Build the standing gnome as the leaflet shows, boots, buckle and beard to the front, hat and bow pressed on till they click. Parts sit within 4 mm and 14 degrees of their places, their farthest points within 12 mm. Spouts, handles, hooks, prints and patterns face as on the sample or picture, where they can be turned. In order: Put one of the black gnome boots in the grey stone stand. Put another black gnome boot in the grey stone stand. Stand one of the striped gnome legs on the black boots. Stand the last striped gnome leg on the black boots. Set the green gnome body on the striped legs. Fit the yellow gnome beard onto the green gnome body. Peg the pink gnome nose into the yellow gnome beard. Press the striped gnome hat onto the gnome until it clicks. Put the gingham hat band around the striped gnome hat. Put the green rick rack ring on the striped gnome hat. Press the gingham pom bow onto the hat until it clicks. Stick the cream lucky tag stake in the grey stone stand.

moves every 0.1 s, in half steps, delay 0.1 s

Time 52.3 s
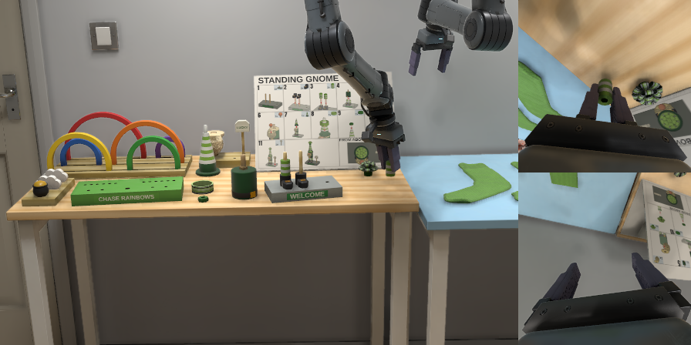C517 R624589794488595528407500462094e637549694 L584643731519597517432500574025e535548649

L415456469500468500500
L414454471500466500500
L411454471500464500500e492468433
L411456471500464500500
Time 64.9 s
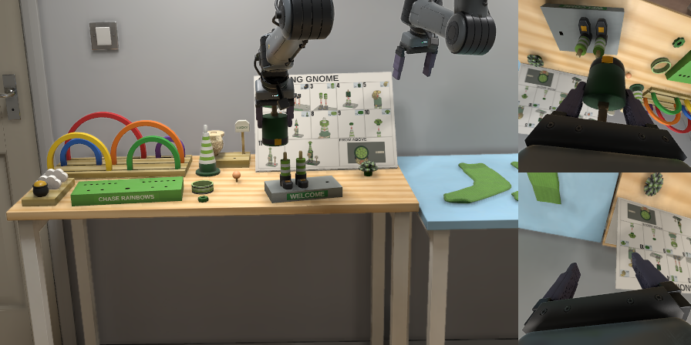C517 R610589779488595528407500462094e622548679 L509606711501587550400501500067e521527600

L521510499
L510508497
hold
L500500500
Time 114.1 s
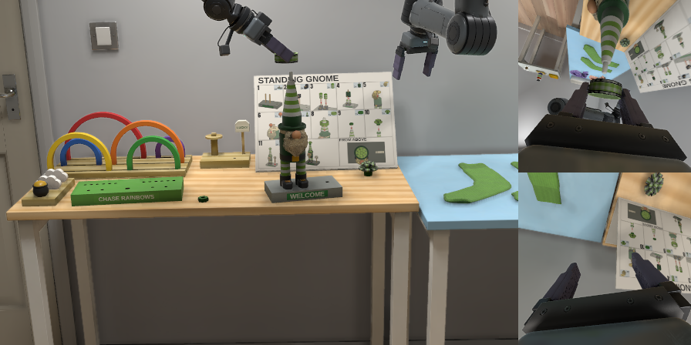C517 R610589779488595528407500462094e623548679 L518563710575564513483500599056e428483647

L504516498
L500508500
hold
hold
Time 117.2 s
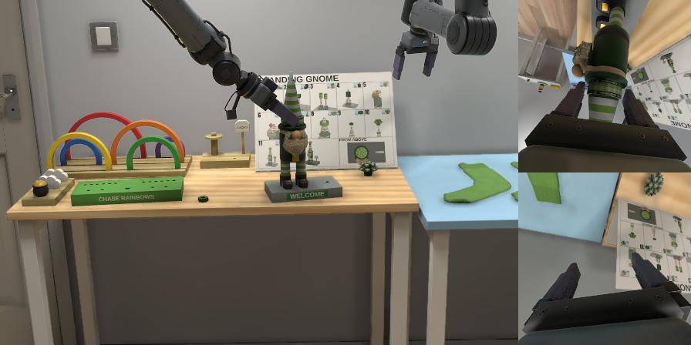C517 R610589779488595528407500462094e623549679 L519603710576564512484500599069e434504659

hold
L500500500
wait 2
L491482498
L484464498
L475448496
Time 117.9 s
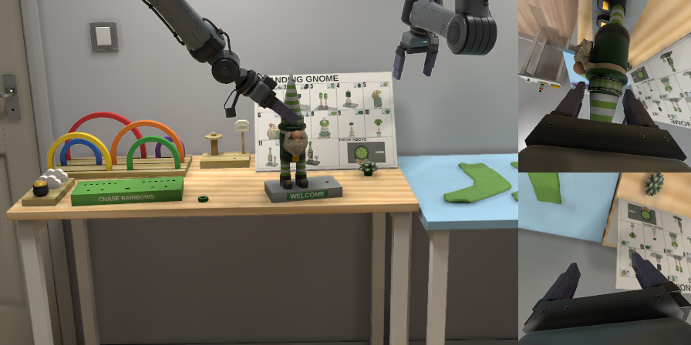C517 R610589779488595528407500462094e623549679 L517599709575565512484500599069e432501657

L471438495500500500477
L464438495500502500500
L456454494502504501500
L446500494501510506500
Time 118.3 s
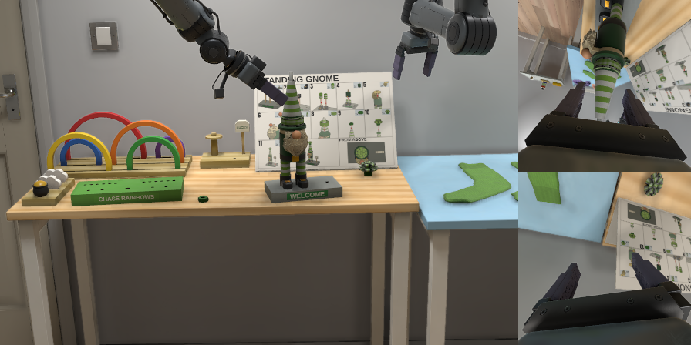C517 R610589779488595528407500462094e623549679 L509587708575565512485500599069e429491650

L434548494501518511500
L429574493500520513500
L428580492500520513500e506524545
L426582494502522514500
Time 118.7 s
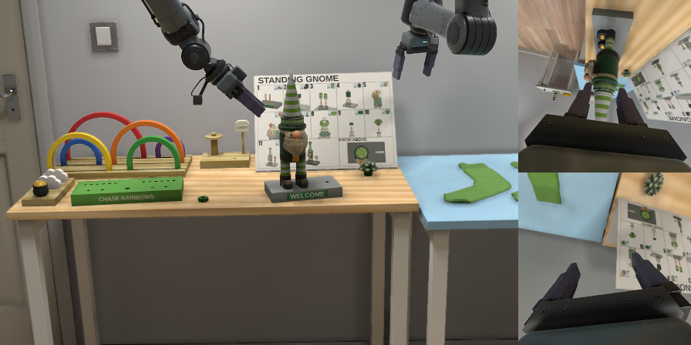C517 R610589779488595528407500462094e623548679 L492603707569572501501498600046e430494657

L425582495502522514500
L428582492501520516500
L428582492501520516500
L426582494502520514500
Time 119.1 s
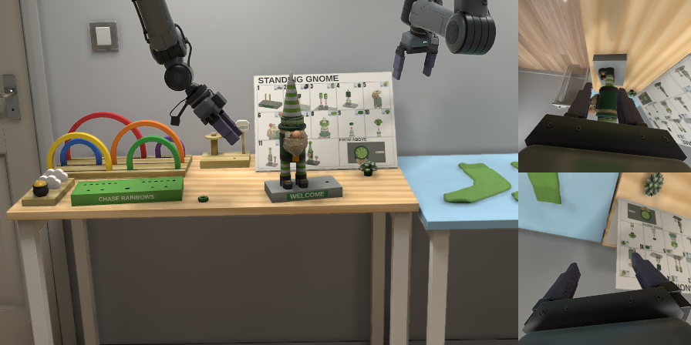C517 R610589779488595528407500462094e622548679 L476621705561579491517498598046e433502667

L426580494502520514500
L426580494501520516500
L428578495501520516500
L441572495502518514500
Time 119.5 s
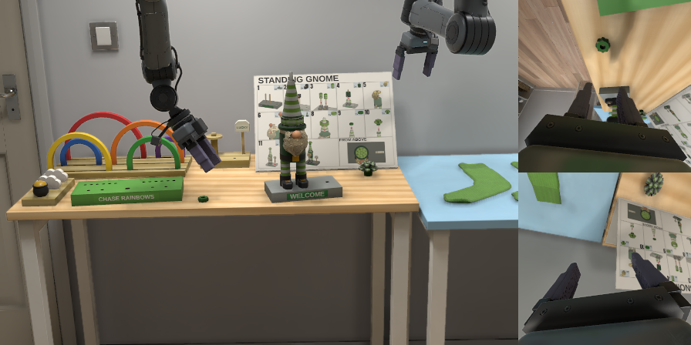C517 R610589779488595528407500462094e622548679 L460638704551585483532499595046e441511680

L456562494501514511500
L478544496
L495526496500502503500
L500514497
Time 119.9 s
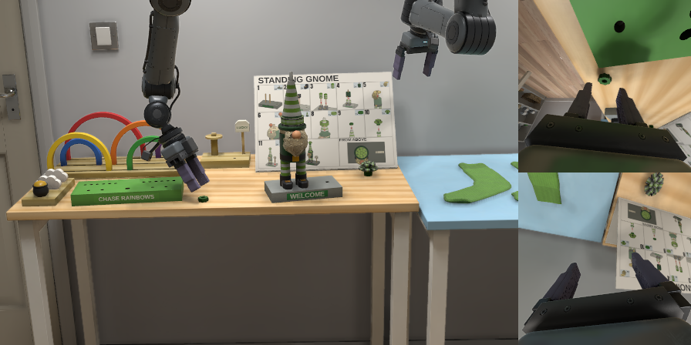C517 R610589779488595528407500462094e622548679 L457646703547586481537500593046e448519686

L498506499
hold
hold
hold
L507514498
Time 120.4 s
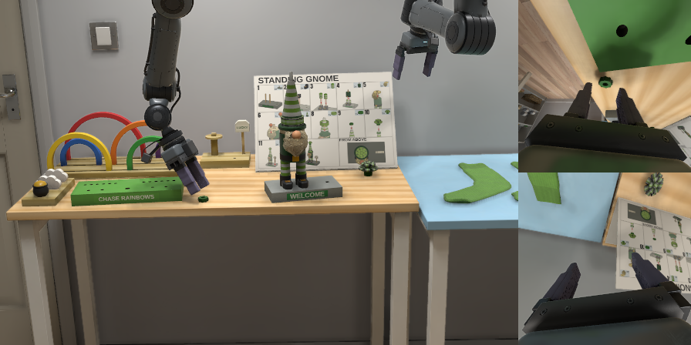C517 R610589779488595528407500462094e622548679 L456647703547586482537500593046e449519686

L512528494
L518528493
L511520496
L504510498
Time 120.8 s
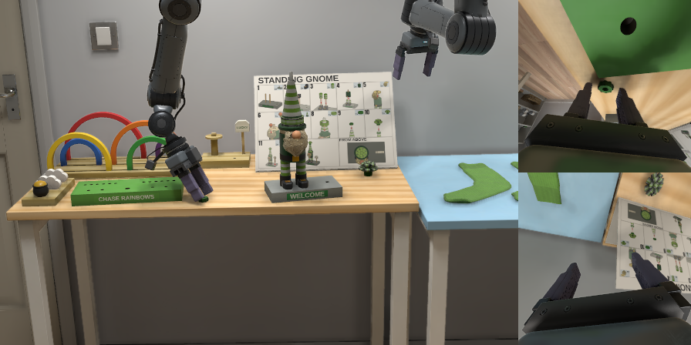C517 R610589779488595528407500462094e622548679 L459652702547586481537500593046e454524687

hold
hold
L500500500502500501474
hold
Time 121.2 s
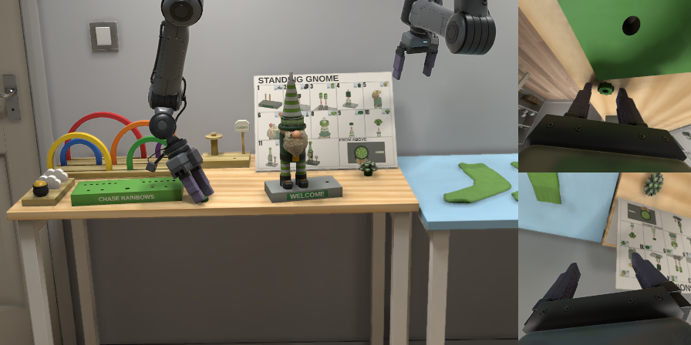C517 R610589779488595528407500462094e622548679 L459653702546587482537500593046e454524687

hold
hold
hold
hold
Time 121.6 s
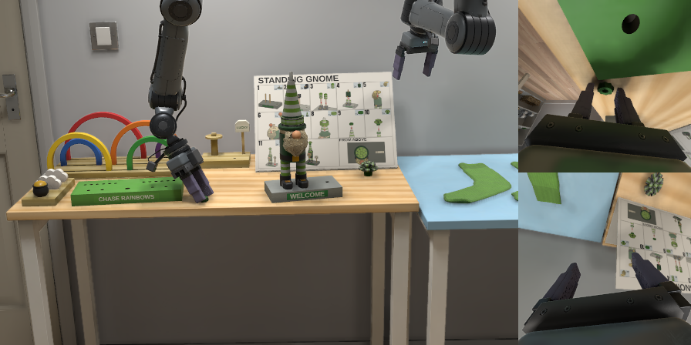C517 R610589779488595528407500462094e622548679 L459653702546587482537500593026e453524687

hold
hold
L500500500500500500492
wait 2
L500484500
L504466501
L516446502500502500500
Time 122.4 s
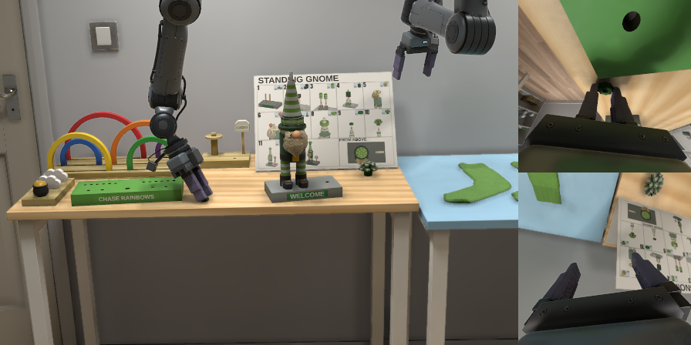C517 R610589779488595528407500462094e622548679 L460650702546587482537500593026e449520684

L535430504498504499500e442436473
L544418506498504499500e445432473
L546412506498504499500
L550408504500504497500
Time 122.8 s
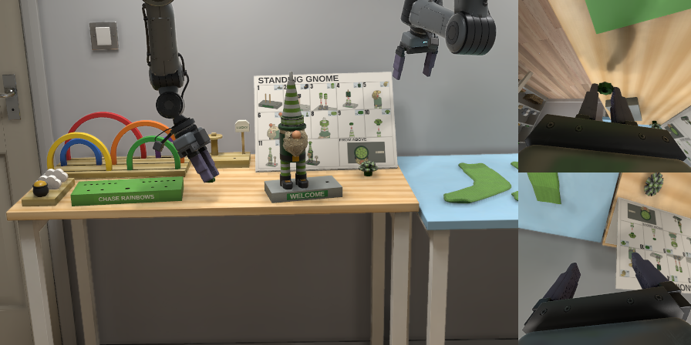C517 R609589779488595528407500462094e623549679 L468632703545587480539500592026e437506678

L552408505501504498500
L551408506500506500500
L551408506498506499500
L551408506
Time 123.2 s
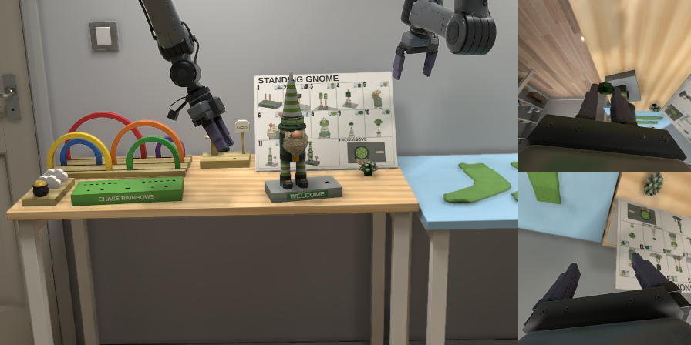C517 R610589779488595528407500462094e623549679 L478614704544587480542500591026e431496671

L550410504498504499500
L549410505498506499500e489464494
L551410506e492468501
L551410506498504499500e493474499
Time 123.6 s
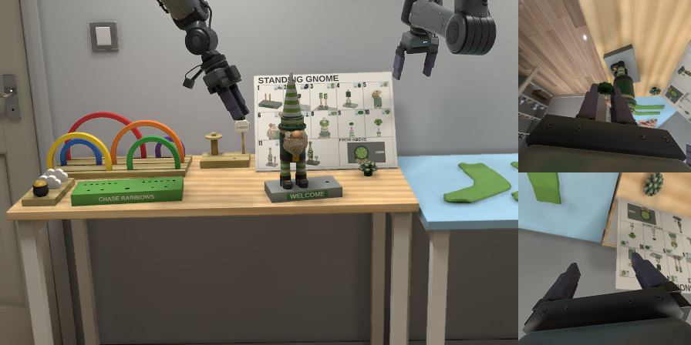C517 R610589779488595528407500462094e622548679 L490591705544587478545500589026e429488669

L555412505500506497500e495476506
L559416505
L565420507500504500500
L574430509500506500500
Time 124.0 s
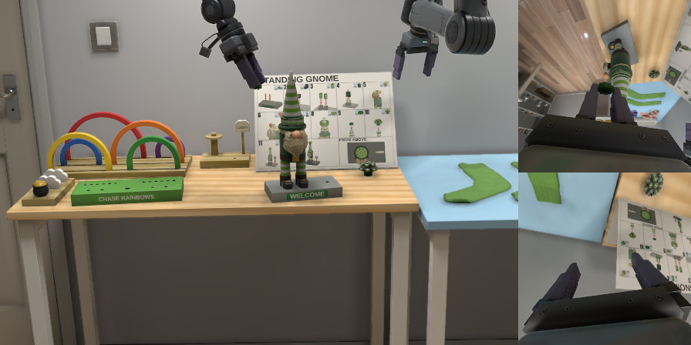C517 R609589779488595528407500462094e622548679 L500575706543587477547500588026e428484672

L578444510498506499500
L574468509498504499500
L562490508
L536506503
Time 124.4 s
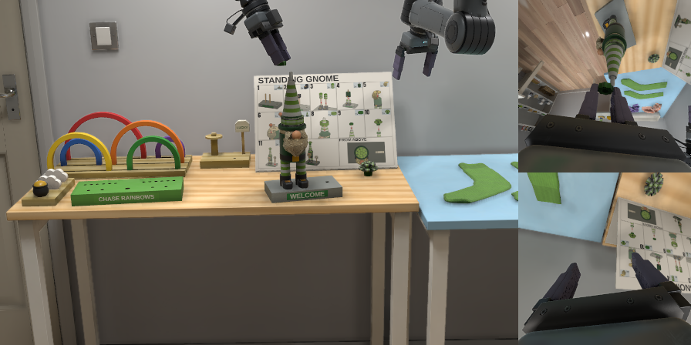C517 R610589779488595528407500462094e622548679 L517565708542587475551500586026e431486684

L512516501
L500514500500500500500
L500506500
hold
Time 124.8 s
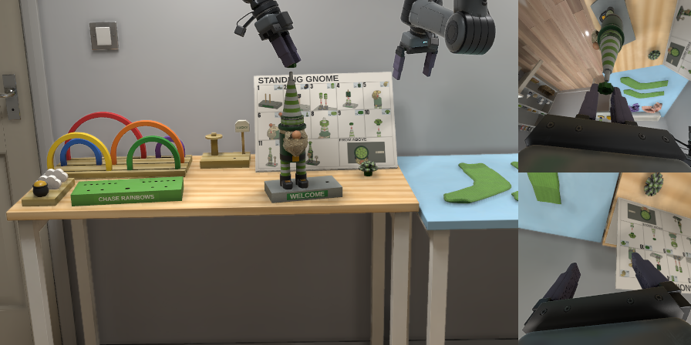C517 R610589779488595528407500462094e622548679 L520567708542587475551500586026e432487685

hold
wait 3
L499508502e501496506
L499518502
L499520502
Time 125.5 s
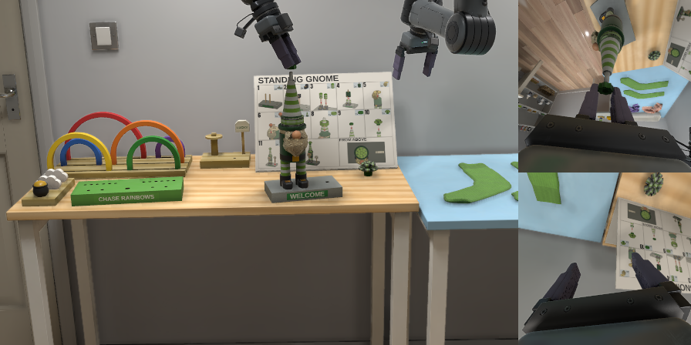C517 R609589779488595528407500462094e623549679 L519569709542587475551500586026e432487686

L500520500
L500520500
L500522500
L500520500
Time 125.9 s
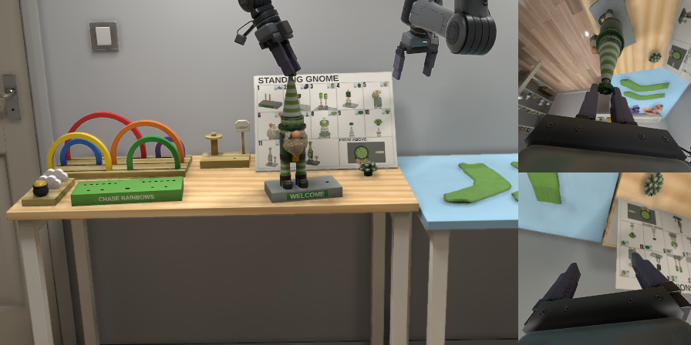C517 R610589779488595528407500462094e623548679 L519574709542587475551500586026e433490686

L500518500
L500510500
hold
L500502500502500501504
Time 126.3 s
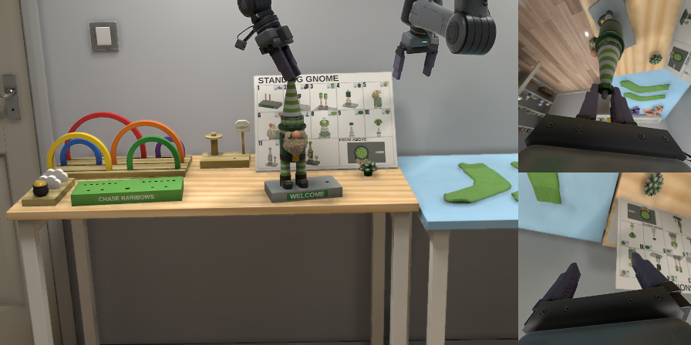C517 R610589779488595528407500462094e622548679 L519576709543587475551500586025e433491686

hold
hold
L500502500500500500500
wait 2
L500502500500500500510
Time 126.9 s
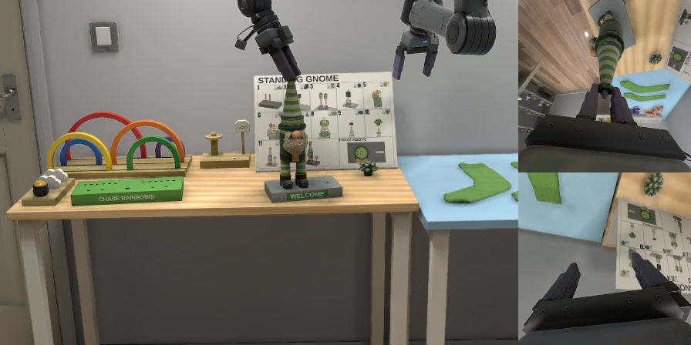C517 R610589779488595528407500462094e622548679 L519576709542587475551500586025e433491686

hold
hold
L500500500
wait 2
L496480502
L498462503500500500540
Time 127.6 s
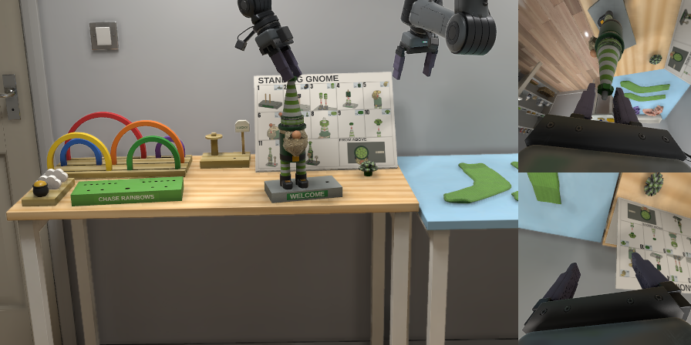C517 R610589779488595528407500462094e623548679 L519576709542587475551500586035e433490686

L524464498500496500540
L557478491500490497540
L581510497500484497540
L587540509498482496537
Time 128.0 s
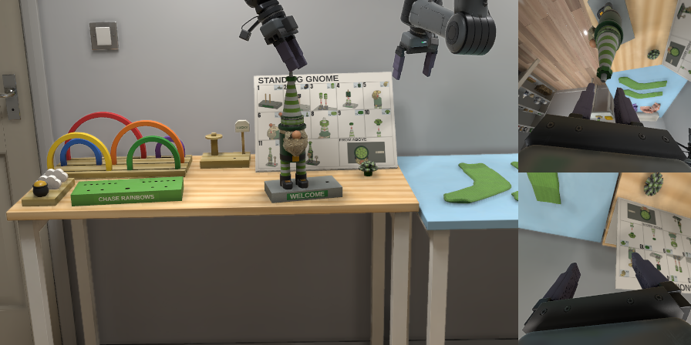C517 R610589779488595528407500462094e623548679 L527570708545587477547499589052e435492690

L582562525498482496500e544560544
L566574539500480497500e545556537
L552582548500482497500e543556526
L541586552500484497500e542552520
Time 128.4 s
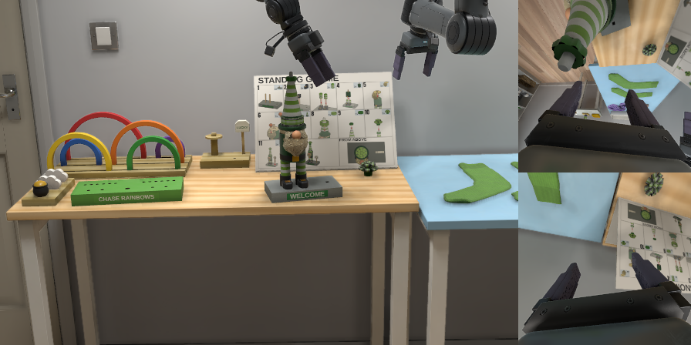C517 R610589779488595528407500462094e623548679 L545586716550585483532500595082e445505699

L535586555500484497500e544548519
L533586559500484497500e546548516
L531586557501484498500e549548515
L531586557501484498500e552546515
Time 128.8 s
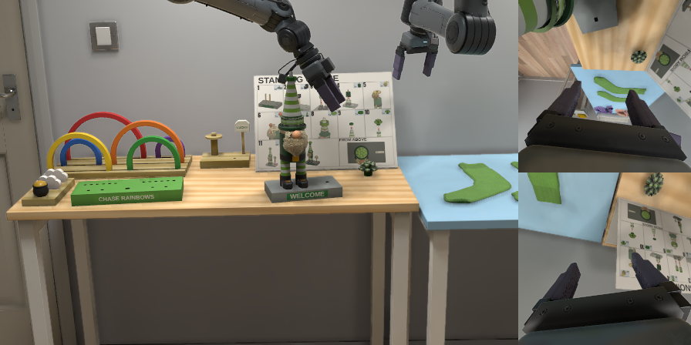C517 R610589779488595528407500462094e622548679 L552603726553584488522500598082e456516703

L531586557500484497500e557544514
L531586557501484496500e563542516
L531586557501484498500
L531584555501484498500
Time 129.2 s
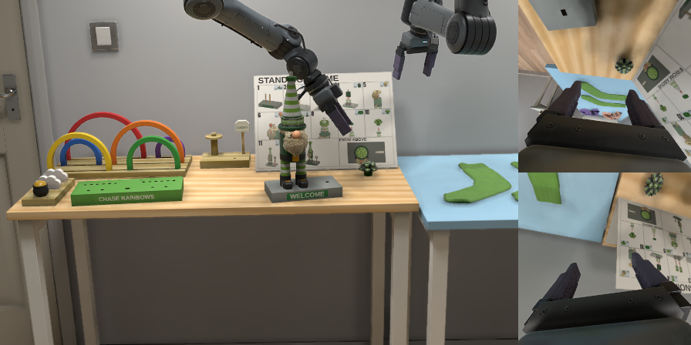C517 R610589779488595528407500462094e623549679 L559622739556583494511500599082e471526707

L528572545501486498500
L523558533501490498500
L517540521500494500500
L511524509
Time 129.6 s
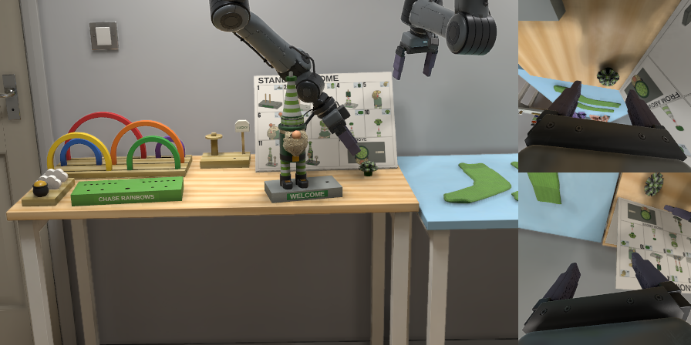C517 R610589779488595528407500462094e623549679 L565637748558582499502500600082e485532708

L506512502
L503506500
hold
L500500500
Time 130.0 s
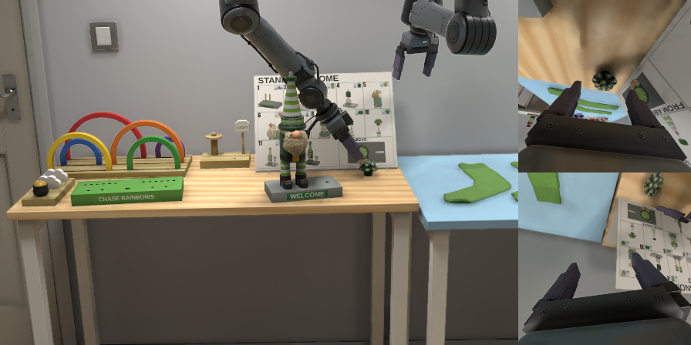C517 R610589779488595528407500462094e623548679 L567639748557582499501500600082e487532709

hold
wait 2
L507510501
L516522499
L524534498
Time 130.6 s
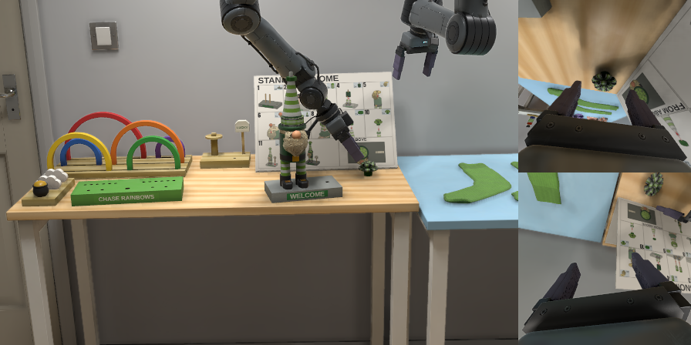C517 R609589779488595528407500462094e623549679 L567641748557582499501500600082e490533709

L526540500
L526534500
L520526500
L513520500
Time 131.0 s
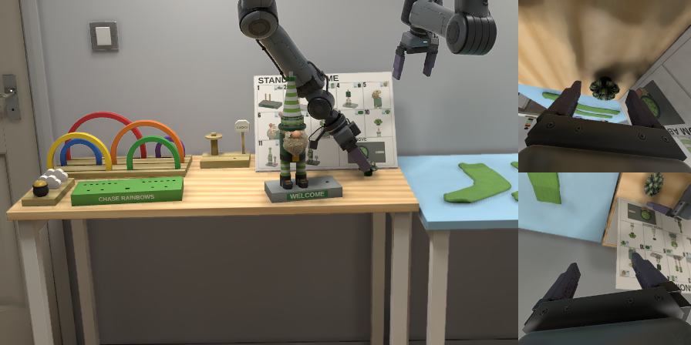C517 R610589779488595528407500462094e623548679 L573648748557582499501500600082e502536709

L510514500
L506508499
hold
hold
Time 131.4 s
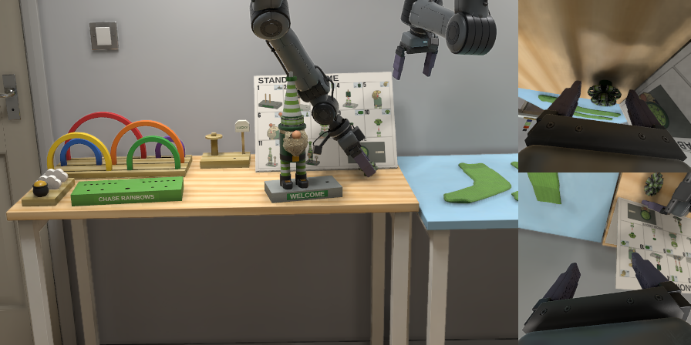C517 R610589779488595528407500462094e623548679 L575651748557582499501500600082e506536709

L499500502500500500460
L499500502500500500460
L500500500500500500460
hold
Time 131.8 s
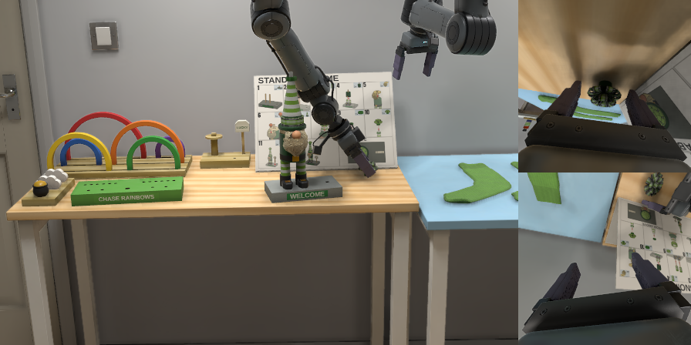C517 R610589779488595528407500462094e623548679 L575651748557582499501500600062e506536709

L500500500500500500460
L500500500500500500460
L500498500500500500490
L500498500500500500490
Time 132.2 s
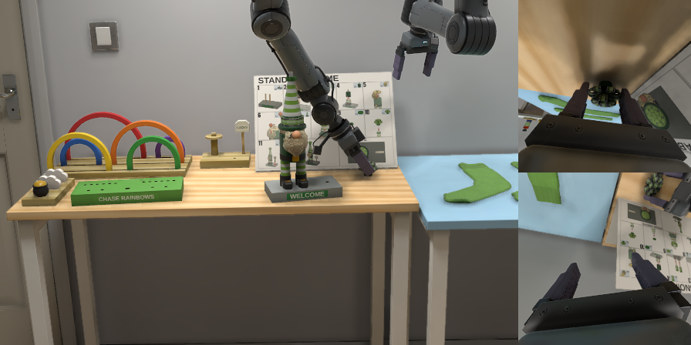C517 R610589779488595528407500462094e623548679 L575651748557582499501500600055e506536709

L500500500500500500490
hold
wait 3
L498484499
L495466496500502500500
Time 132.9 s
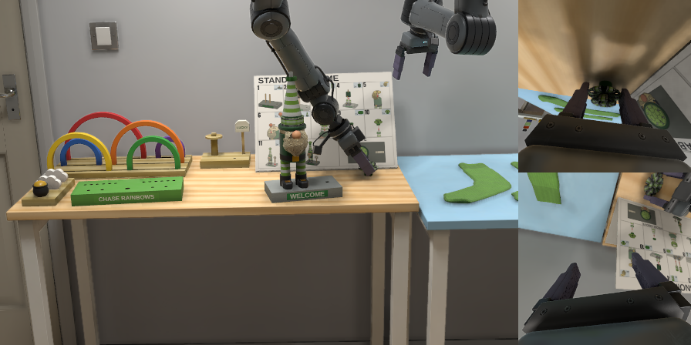C517 R610589779488595528407500462094e623549679 L575649748557582499501500600055e503536709

L479446488500504500500
L469428478500508500500
L459416471498512499500e397466499
L458410470500512497500e403458498
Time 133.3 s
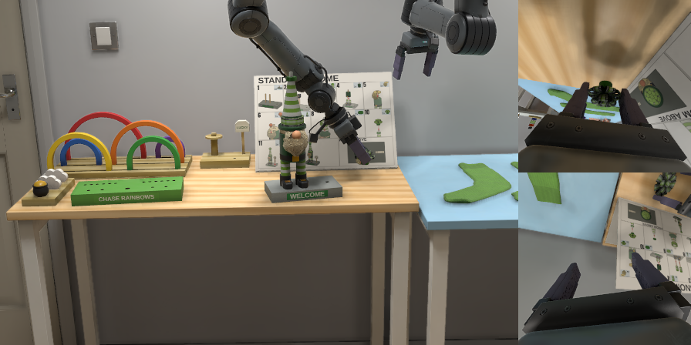C517 R609589779488595528407500462094e623549679 L570637745557582497505500600055e483531708

L456408468498512499500e409456493
L456408466498512499500e419454490
L456408466500512500500e425452490
L455408467500512500500
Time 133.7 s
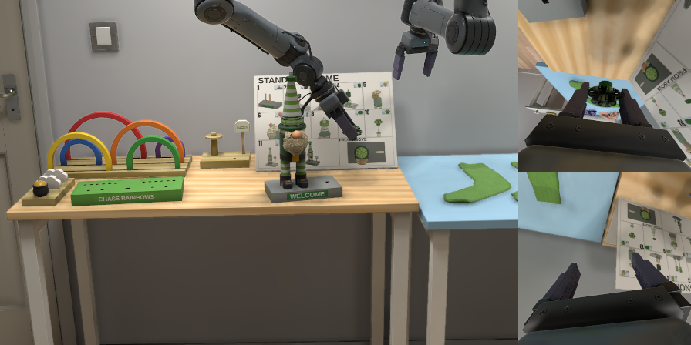C517 R610589779488595528407500462094e622548679 L560617738557582492514499599055e465521706

L456410468498512499500
L456408468498512499500
L456408466498514499500
L455408467498514499500
